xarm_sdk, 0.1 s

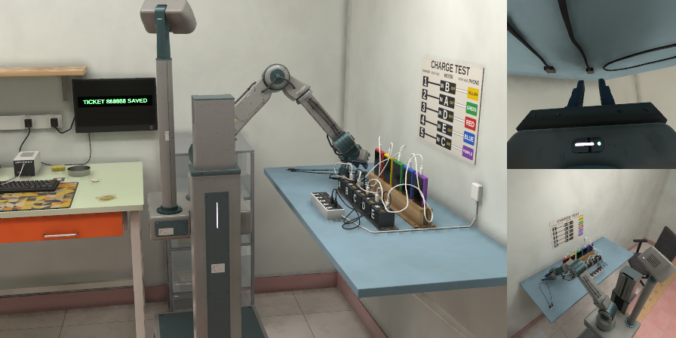R 169 -640 42, 60 -56 -57, 69 73 0, 27. Base. Camera -2159 248 670, 95 -18 -25, -19 -98 0
arm.set_servo_cartesian([169.0, -640.4, 42.5, 179.7, 55.1, 136.4])
arm.set_gripper_position(206)
base.move(0.0, 0.0, 0.0)

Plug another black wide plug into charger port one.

arm.set_servo_cartesian([170.5, -642.9, 40.4, 179.7, 55.1, 137.4])
